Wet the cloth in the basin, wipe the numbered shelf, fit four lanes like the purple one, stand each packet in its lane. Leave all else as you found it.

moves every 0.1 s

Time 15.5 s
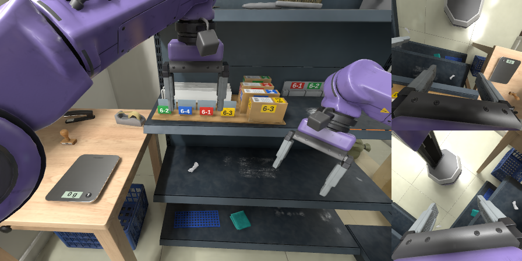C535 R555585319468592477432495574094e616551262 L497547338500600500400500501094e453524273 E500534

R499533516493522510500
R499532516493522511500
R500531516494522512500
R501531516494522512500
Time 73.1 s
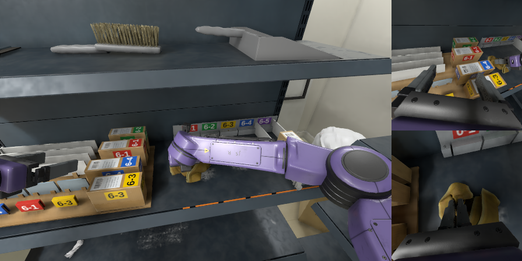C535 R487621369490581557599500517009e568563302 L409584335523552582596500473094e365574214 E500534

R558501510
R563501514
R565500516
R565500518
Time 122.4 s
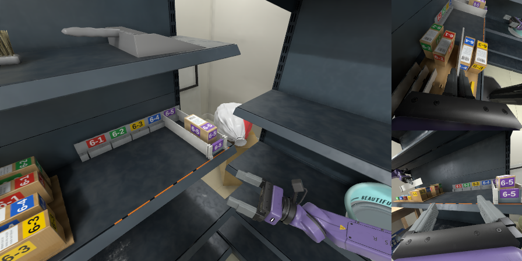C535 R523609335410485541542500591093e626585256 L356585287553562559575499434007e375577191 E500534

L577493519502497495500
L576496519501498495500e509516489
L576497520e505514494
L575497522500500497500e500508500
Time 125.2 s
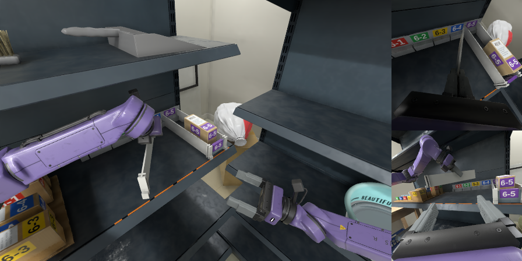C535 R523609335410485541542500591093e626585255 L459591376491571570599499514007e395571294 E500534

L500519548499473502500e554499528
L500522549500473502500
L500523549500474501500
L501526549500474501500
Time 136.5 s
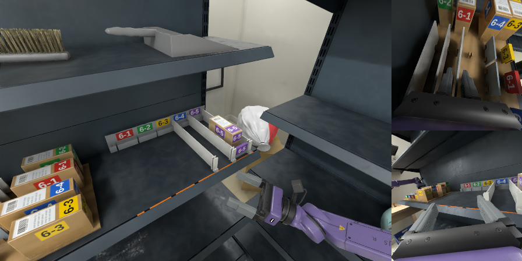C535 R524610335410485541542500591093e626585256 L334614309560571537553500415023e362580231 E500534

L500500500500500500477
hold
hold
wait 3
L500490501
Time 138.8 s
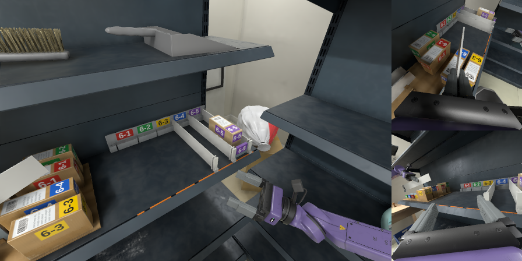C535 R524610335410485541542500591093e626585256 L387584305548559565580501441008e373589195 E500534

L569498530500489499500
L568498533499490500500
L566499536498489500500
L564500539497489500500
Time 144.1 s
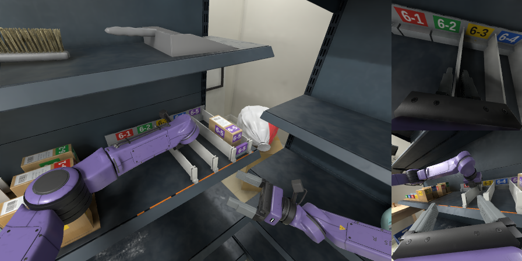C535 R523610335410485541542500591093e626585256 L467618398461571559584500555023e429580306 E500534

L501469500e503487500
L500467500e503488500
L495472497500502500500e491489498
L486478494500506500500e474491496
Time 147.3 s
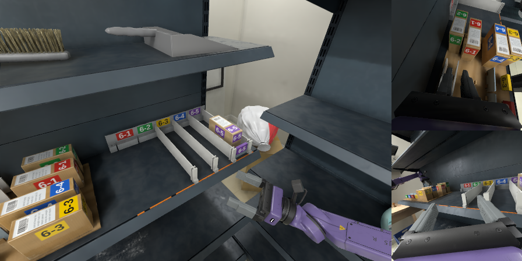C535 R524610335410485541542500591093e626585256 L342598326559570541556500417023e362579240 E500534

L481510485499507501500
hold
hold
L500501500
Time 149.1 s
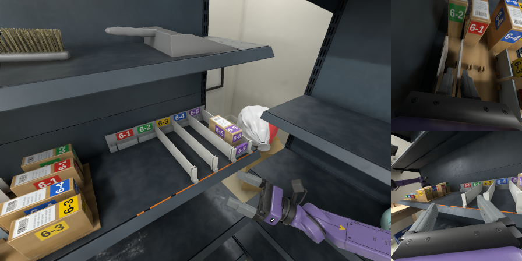C535 R524610335410485541542500591093e626585256 L338614323560570537553500415023e362581241 E500534

hold
hold
L500500499500500500477
hold
hold
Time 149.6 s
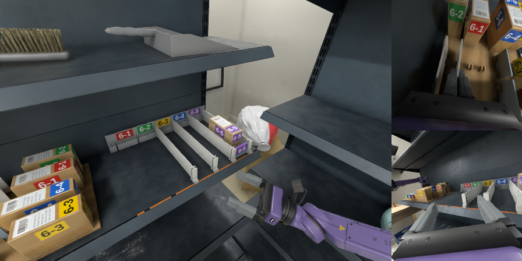C535 R524610335410485541542500591093e626585256 L338614323560570538553500415008e362581241 E500534

hold
hold
hold
L500490500
L500479501
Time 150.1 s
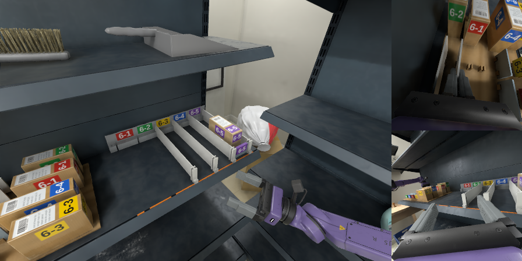C535 R523610335410485541542500591093e626585256 L338614323560570537553500415007e362581241 E500534

L500467502
L500462502
L503464497500499500500
L507469489500497500500
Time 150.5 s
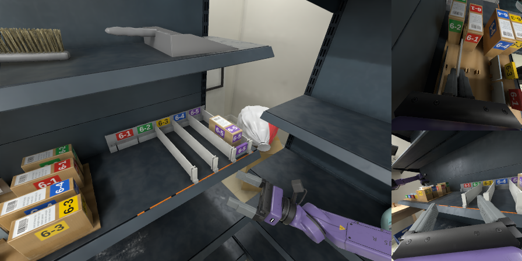C535 R523610335410485541542500591093e626585256 L338603323560570538553500415007e362580243 E500534

L515470478500494499500
L525467469502491497500
L537466463503488496500
L549467463504486494500e510513424
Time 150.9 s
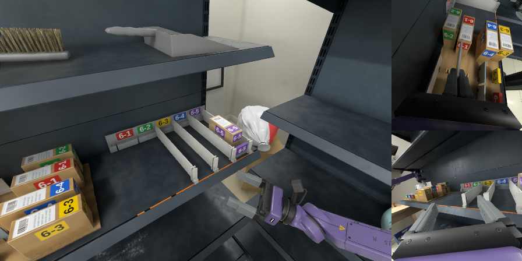C535 R524610335410485541542500591093e626585256 L344594316558569544560500420007e362581228 E500534

L560473467505484494500e516520426
L567479474505484493500e520523434
L572486483505484494500
L575490492505484494500
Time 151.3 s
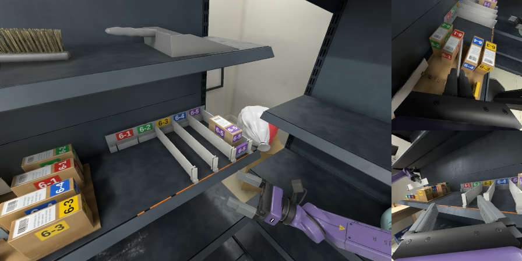C535 R523610335410485541542500591093e626585256 L363586306553563557573500432007e367587207 E500534

L575493502504485496500
L575495510503485497500e512519483
L574496517501486498500e505509493
L572497523500486498500
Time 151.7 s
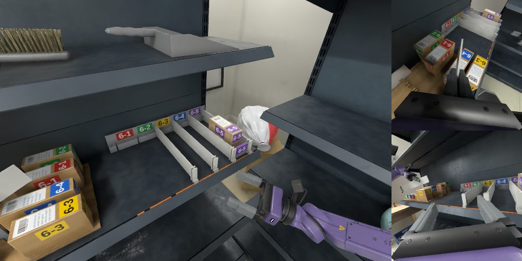C535 R523610335410485541542500591093e626585256 L386584308544559568584500446007e371594199 E500534

L570497528499486499500
L568498533498487499500
L566498537498487500500
L564499541497486500500
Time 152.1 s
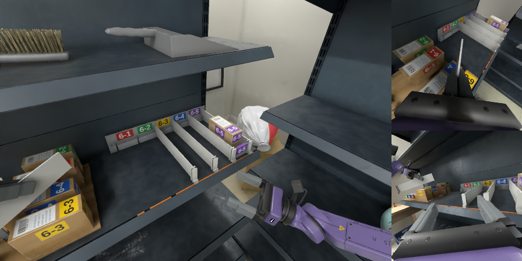C535 R523610335410485541542500591093e626585256 L407584317534561572591498459007e367591207 E500534

L562501544497486500500
L560502547496485500500
L557504550496484500500
L553506553496483500500
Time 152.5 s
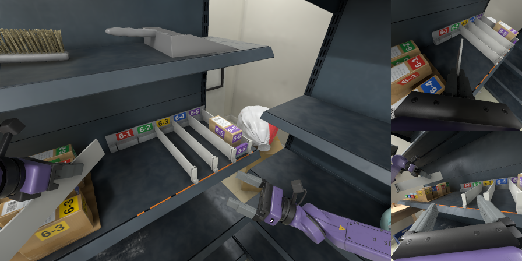C535 R523610335410485541542500591093e626585256 L425585331522564574597497474007e362581233 E500534

L549509557496482500500e518476604
L543512560496480500500
L536516563496478500500
L529520565497476500500
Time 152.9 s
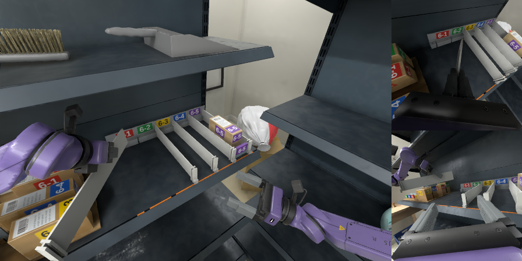C535 R523610335410485541542500591093e626585256 L439588349506568573600496495007e369573264 E500534

L520523566497475501500
L513526565498474501500
L506528563498474502500
L501529561498474502500
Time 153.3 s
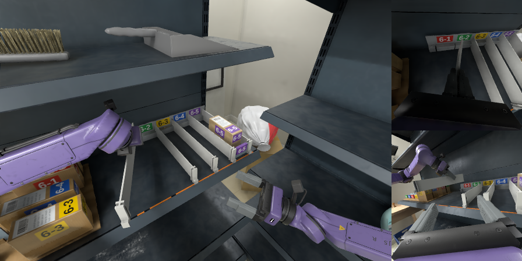C535 R523610335410485541542500591093e626585256 L444595369486570570597497523007e383570284 E500534

L498530559499474502500
L496529556499476502500
L496524547500480502500
L497519536500484501500
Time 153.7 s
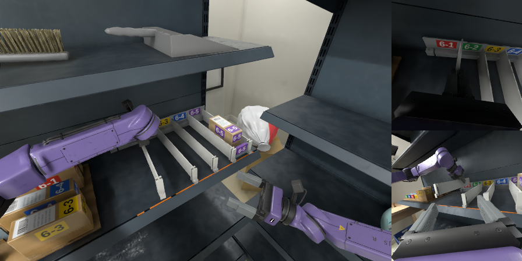C535 R523610335410485541542500591093e626585256 L444604387467571563588500548007e400570296 E500534

L498512521
L499506510500495500500
hold
hold
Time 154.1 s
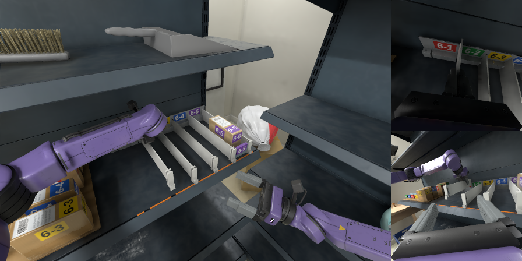C535 R523610335410485541542500591093e626585256 L443607393461570560584500555007e406571300 E500534

hold
hold
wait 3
L499505502
L498512504
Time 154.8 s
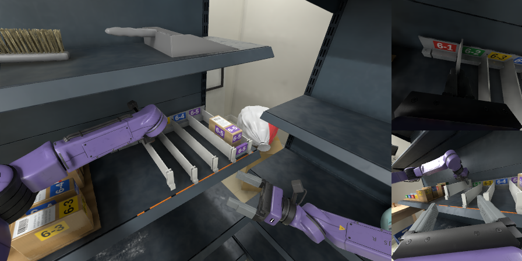C535 R523610335410485541542500591093e626585256 L443608393461570560584500555007e406571300 E500534

L498518504
L498521502
L499521501
L500520499
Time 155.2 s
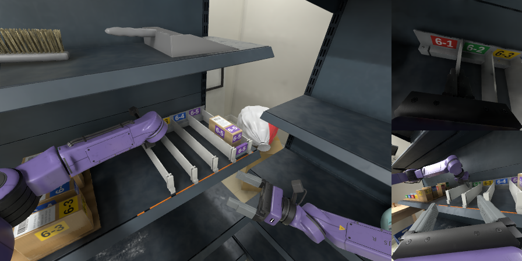C535 R523610335410485541542500591093e626585256 L443614394461570560583500555007e406574300 E500534

L500518499
L500515500
L500510500
hold
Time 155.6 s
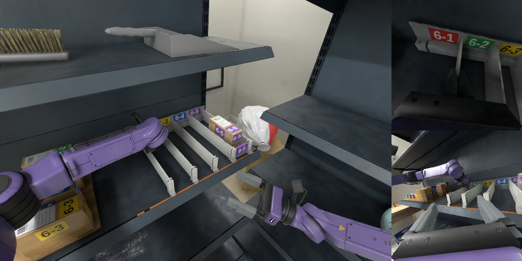C535 R523610335410485541542500591093e626585256 L443619394461570559584500555008e406577300 E500534

hold
hold
L500502500500500500515
hold
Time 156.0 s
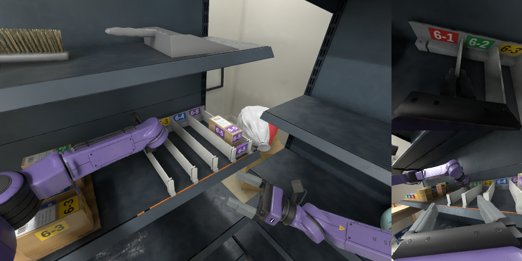C535 R523610335410485541542500591093e626585256 L443619394461570559584500555023e406577301 E500534

hold
hold
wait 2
L500489500e500499500
L500478500
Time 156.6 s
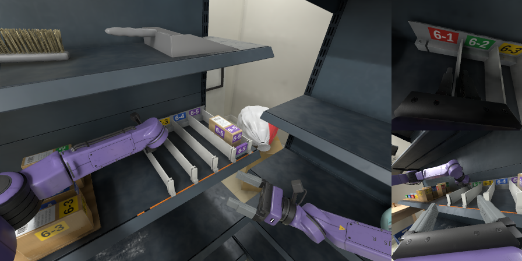C535 R523610335410485541542500591093e626585256 L443618394461570559584500555022e406577300 E500534

L500469501
L500466500
L499469495500502500500
L495473487500507501500
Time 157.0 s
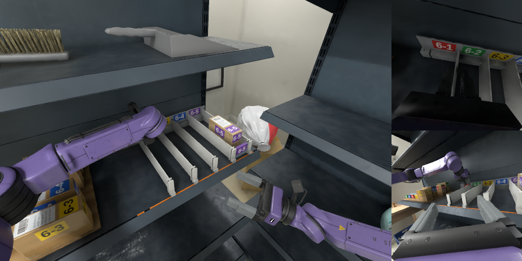C535 R523610335410485541542500591093e626585256 L442608393462570560584500554022e406573300 E500534

L489474474500513501500
L482473461500518501500
L477473449500520501500
L474476440499521501500
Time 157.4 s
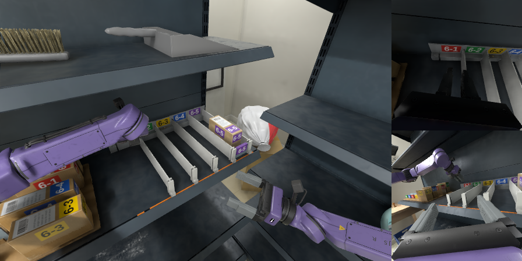C535 R524610335410485541542500591093e626585256 L437600382472570566593501538022e392570292 E500534

L475481435499521502500
L476485432498521503500
L477488431498522503500
L476489430498522504500
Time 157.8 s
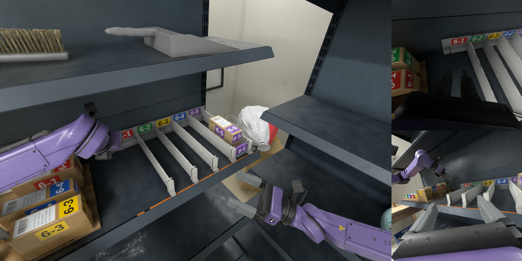C535 R524610335410485541542500591093e626585256 L429595361486570570599504515022e374571273 E500534

L472491431498522504500
L468492433498523504500
L462494438498524504500
L457495444498525504500
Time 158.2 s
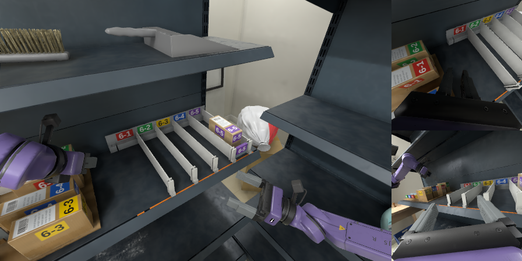C535 R524610335410485541542500591093e626585256 L419592341501571571599509490022e363577248 E500534

L450497452498526504500
L444499460499526503500
L438501469499526502500e508522434
L434503477499525501500
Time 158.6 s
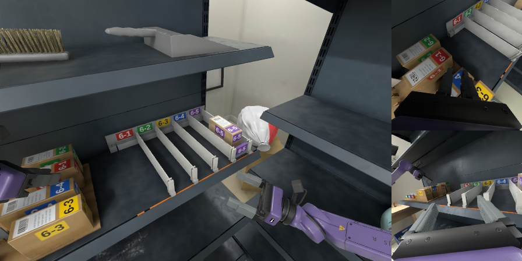C535 R524610335410485541542500591093e626585256 L402592328518572567592512463022e362585222 E500534

L430504484499523500500
L429506490499522499500
L429507496499521498500
L429508500498520498500
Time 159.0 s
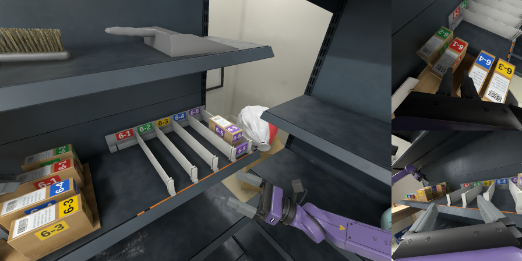C535 R524610335410485541542500591093e626585256 L379593325534572560581509442022e364587215 E500534

L429509503498519497500
L429510505498519497500
L429510507498518497500
L430510509498517497500
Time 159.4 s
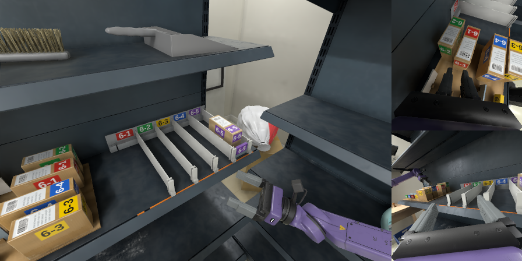C535 R524610335410485541542500591093e626585256 L357596327548572550568505427022e362584225 E500534

L435510510498515497500
L441510510498513497500
L452509509499511498500
L462508508498509498500
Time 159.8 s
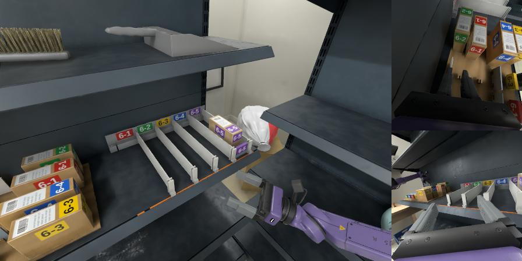C535 R524610335410485541542500591093e626585256 L338599330558571541556501417022e363578245 E500534

L473505506499506499500
hold
hold
L498499500
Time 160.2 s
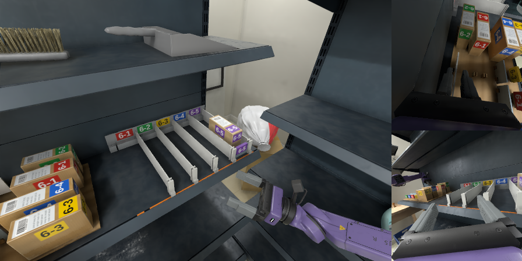C535 R523610335410485541542500591093e626585255 L333600331560570538553500415022e368574262 E500534

hold
hold
hold
hold
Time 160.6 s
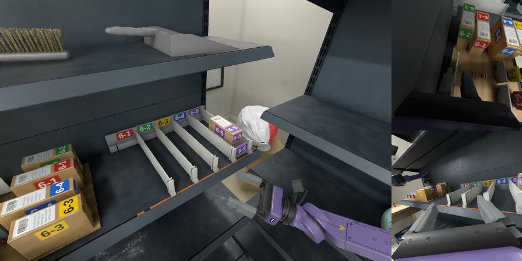C535 R524610335410485541542500591093e626585256 L333600331560571538553500415022e368574262 E500534

hold
hold
L499510500
L499520500
L499529500
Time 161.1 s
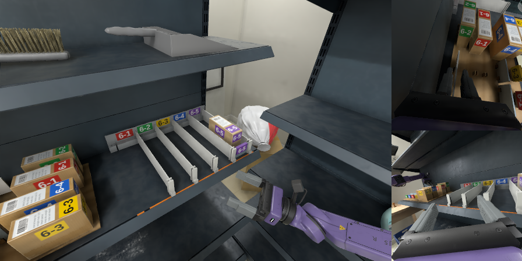C535 R523610335410485541542500591093e626585256 L333603331560571537553500415022e368575262 E500534

L499532500
L499530500
L500525500
L500516500
